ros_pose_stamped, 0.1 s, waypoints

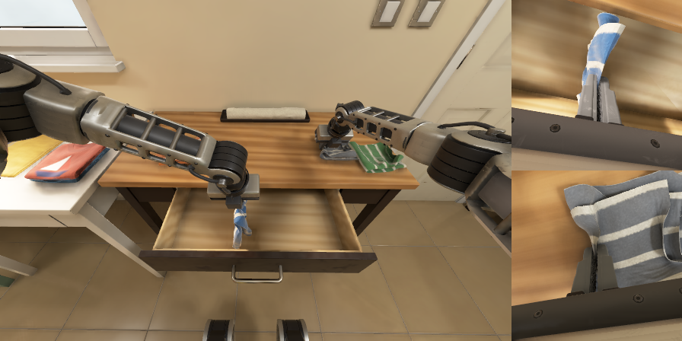R 684 -267 817, 44 0 -90, 0 -100 0, 5. L 406 47 847, 29 0 -96, 0 -100 0, 3. Base. Head 0 46. Camera 120 0 1259, 70 0 -72, 0 -100 0
right_pose: {position: {x: 0.6840, y: -0.2667, z: 0.8171}, orientation: {x: 0.974, y: 0.001, z: 0.225, w: 0.000}}
right_gripper: {position: 0.0047}
left_pose: {position: {x: 0.4056, y: 0.0475, z: 0.8473}, orientation: {x: 0.989, y: 0.002, z: 0.147, w: 0.002}}
left_gripper: {position: 0.0028}
base: {forward: 0.0000, left: 0.0000, turn_left: 0.000}
head: {pan: 0.000, tilt: 0.799}

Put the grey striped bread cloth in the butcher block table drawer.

right_pose: {position: {x: 0.6831, y: -0.2644, z: 0.8346}, orientation: {x: 0.975, y: -0.002, z: 0.224, w: 0.000}}
right_gripper: {position: 0.0000}
left_pose: {position: {x: 0.4074, y: 0.0530, z: 0.8196}, orientation: {x: 0.990, y: 0.002, z: 0.141, w: 0.008}}
left_gripper: {position: 0.0000}
base: {forward: 0.0005, left: 0.0000, turn_left: 0.000}
